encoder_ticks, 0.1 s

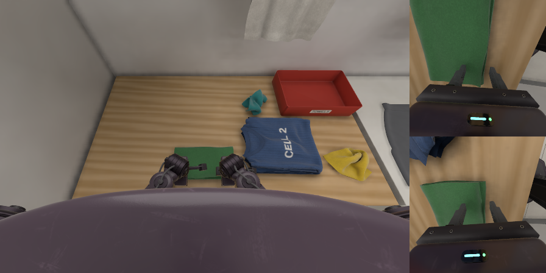R joints -18 19 -36 111 6 -80 -56, 307 -89 43, 13 0 -99, -99 -1 -13, 55. L joints -19 18 -35 111 8 -80 -59, 307 92 41, 12 0 -99, -99 0 -12, 55. Torso joints 895. Base. Head 0 62. Camera 117 0 767, 47 0 -88, 0 -100 0
1849,2262,1635,3310,2112,1138,1415,55,1836,2250,1649,3308,2137,1140,1378,55,895,0,0,2048,2049,2753

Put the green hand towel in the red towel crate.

1852,2248,1643,3279,2105,1152,1410,55,1839,2241,1654,3282,2132,1159,1376,55,895,0,0,2048,2049,2752
